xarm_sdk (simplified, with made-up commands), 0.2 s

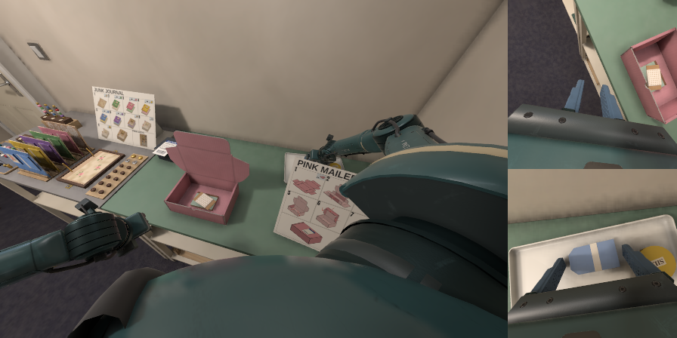R 461 -674 20, 43 -35 -83, -65 -76 -1, 102. L 442 128 168, 48 6 -87, 9 -100 -1, 30. Base. Head -33 46. Camera 97 -44 633, 58 -38 -72, -55 -84 0
right.set_servo_cartesian([461.1, -674.3, 20.0, -179.3, -34.0, -40.6])
right.set_gripper_position(788)
left.set_servo_cartesian([442.3, 128.1, 168.3, -179.3, -29.1, 5.1])
left.set_gripper_position(235)
base.move(0.0, 0.0, 0.0)
head.move(-33.1, 46.1)

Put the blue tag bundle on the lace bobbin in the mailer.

right.set_servo_cartesian([461.1, -674.1, 19.3, -179.2, -34.0, -40.6])
left.set_servo_cartesian([442.4, 128.1, 168.1, -179.3, -29.0, 5.1])
base.move(0.1, -0.1, 0.0)
head.move(-33.0, 46.1)
